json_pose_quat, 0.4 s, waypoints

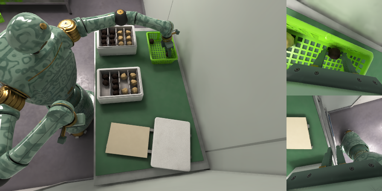R 427 -206 159, 0 0 -100, -87 -50 -1, 14. L 674 525 41, 32 -4 -95, 60 -76 23, 49. Base. Camera 720 -266 921, -8 41 -91, 92 38 9
{"right": {"position": [0.427, -0.206, 0.159], "rotation": [0.003, -0.866, 0.499, -0.001], "gripper": 0.014}, "left": {"position": [0.674, 0.525, 0.041], "rotation": [0.072, 0.928, 0.337, 0.144], "gripper": 0.049}, "base": [0.000, 0.000, 0.000]}

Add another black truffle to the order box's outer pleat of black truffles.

{"left": {"position": [0.674, 0.525, 0.040], "rotation": [0.072, 0.928, 0.336, 0.144], "gripper": 0.045}}
